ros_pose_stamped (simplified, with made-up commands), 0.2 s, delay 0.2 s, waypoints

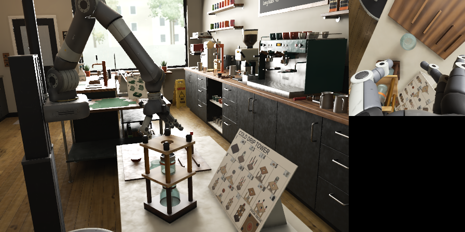R 437 -303 1017, 2 1 -100, 90 43 3, 72, tips 0 -49 176, 30 123 159, 0 47 178, -30 122 159. Base. Camera 119 -1527 1427, 30 92 -25, 95 -32 -4
pose: {position: {x: 0.4370, y: -0.3027, z: 1.0170}, orientation: {x: 0.532, y: 0.847, z: 0.011, w: 0.007}}
gripper: {position: 0.0722}
thumb: {thumb_x: 0.0000, thumb_y: -0.0488, thumb_z: 0.1758}
index: {index_x: 0.0303, index_y: 0.1228, index_z: 0.1587}
middle: {middle_x: 0.0000, middle_y: 0.0467, middle_z: 0.1784}
ring: {ring_x: -0.0303, ring_y: 0.1223, ring_z: 0.1592}
base: {forward: 0.0000, left: 0.0000, turn_left: 0.000}

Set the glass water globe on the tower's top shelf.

pose: {position: {x: 0.4357, y: -0.2730, z: 0.9412}, orientation: {x: 0.532, y: 0.846, z: 0.023, w: 0.014}}
gripper: {position: 0.0742}
thumb: {thumb_x: 0.0000, thumb_y: -0.0497, thumb_z: 0.1760}
index: {index_x: 0.0303, index_y: 0.1251, index_z: 0.1567}
middle: {middle_x: 0.0000, middle_y: 0.0475, middle_z: 0.1784}
ring: {ring_x: -0.0303, ring_y: 0.1244, ring_z: 0.1573}
